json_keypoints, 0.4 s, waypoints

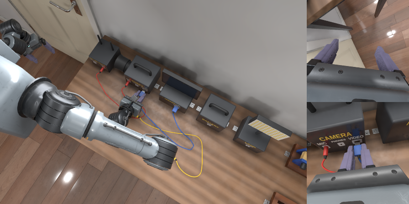R 318 -323 937, 83 0 -56, 0 -100 0, 20. L 253 206 957, 4 -33 -94, -79 57 -23, 94. Base. Camera 20 -575 2110, 24 15 -96, 50 -87 -1
{"right": {"points": [217.9, -322.9, 1004.0, 317.6, -303.5, 937.2, 317.4, -343.3, 937.2]}, "left": {"points": [247.8, 245.2, 1070.2, 207.6, 238.7, 943.7, 297.5, 173.7, 969.9]}, "base": [0.0, 0.0, 0.000]}

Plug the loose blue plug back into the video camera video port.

{"right": {"points": [224.3, -322.3, 1003.9, 324.1, -307.3, 937.1, 323.9, -338.2, 937.1]}}
